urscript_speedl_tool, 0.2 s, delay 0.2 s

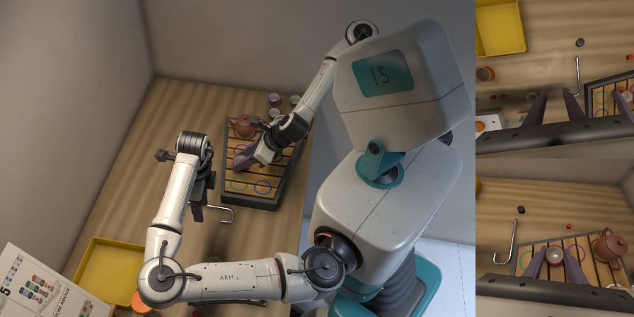R -1 1086 865, -55 81 21, 36 0 93, 45. L -103 1021 652, 0 100 0, 17 0 99, 41. Base. Camera 1159, 0 78 63, 100 1 0

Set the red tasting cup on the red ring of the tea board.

speedl(in_tool([0.000, 0.000, 0.000, 0.00, 0.00, 0.00]), a=5) # right
rq_move(144) # right
speedl(in_tool([0.000, 0.000, 0.000, 0.00, 0.00, 0.00]), a=5) # left
rq_move(173) # left
set_base([0.000, 0.000, 0.00])
